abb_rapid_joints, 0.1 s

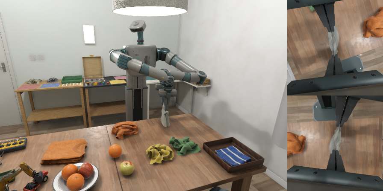R joints 92 4 -112 88 100 -68 -89, 542 79 169, -12 2 -99, 18 98 0, 2. L joints 62 32 -82 135 61 -101 87, 423 102 172, 12 -2 -99, -18 -98 0, 3. Torso joints 785. Base. Camera 1727 -461 712, -91 27 -32, 28 96 0
T_ROB_R: MoveAbsJ [91.6,3.5,-111.6,87.7,99.9,-68.3,-88.7], vmax, fine, tool0;
T_ROB_R: g_MoveTo 1.9;
T_ROB_L: MoveAbsJ [62.3,32.1,-81.8,134.7,61.1,-100.8,86.9], vmax, fine, tool0;
T_ROB_L: g_MoveTo 2.7;
Set_torso [785.3];
Set_base [0.0,0.0,0.0];

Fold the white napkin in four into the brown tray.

T_ROB_R: MoveAbsJ [93.5,4.5,-110.5,88.1,101.7,-69.4,-86.6], vmax, fine, tool0;
T_ROB_R: g_MoveTo 0.0;
T_ROB_L: MoveAbsJ [67.1,33.3,-82.4,134.8,65.7,-98.8,83.9], vmax, fine, tool0;
T_ROB_L: g_MoveTo 0.0;
Set_base [-0.1,0.0,0.0];
